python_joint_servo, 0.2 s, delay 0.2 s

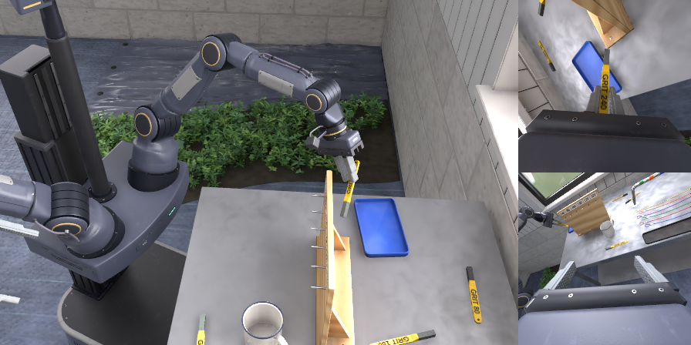R joints -36 -35 -52 73 3 90 142, 280 -484 305, 71 48 -52, 33 -88 -35, 110. L joints -11 39 0 56 -17 62 84, 675 165 135, 45 -13 -88, -85 25 -47, 15. Torso joints 374. Base. Camera 921 -814 1081, -33 65 -69, 89 45 -1
right.servo_j([-0.627, -0.611, -0.902, 1.271, 0.055, 1.567, 2.479])
right.gripper.move(0.110)
left.servo_j([-0.186, 0.676, -0.008, 0.972, -0.295, 1.074, 1.470])
left.gripper.move(0.015)
torso.move(0.374)
base.move(0.000, 0.000, 0.000)

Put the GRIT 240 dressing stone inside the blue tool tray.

right.servo_j([-0.626, -0.611, -0.901, 1.271, 0.055, 1.567, 2.479])
left.servo_j([-0.037, 0.866, 0.022, 0.736, 0.004, 1.037, 1.866])
left.gripper.move(0.000)
